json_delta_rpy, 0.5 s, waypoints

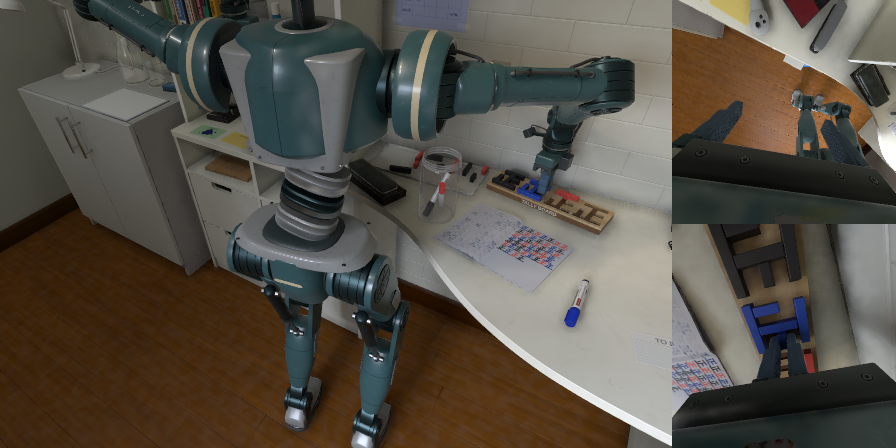R 441 -475 44, 0 -1 -100, 92 -40 0, 10. L 313 337 355, 0 0 -100, 0 -100 0, 110. Base. Camera -684 -364 756, 71 33 -63, 38 -92 -5

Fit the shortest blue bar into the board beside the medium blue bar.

{"right": {"position": {"x": 0.2, "y": 0.0, "z": -8.3}, "rotation": {"roll": 0.0, "pitch": -0.1, "yaw": 0.0}, "grip": 0.00}, "base": {"forward": 0.0, "left": 0.1, "turn_left": 0.0}}
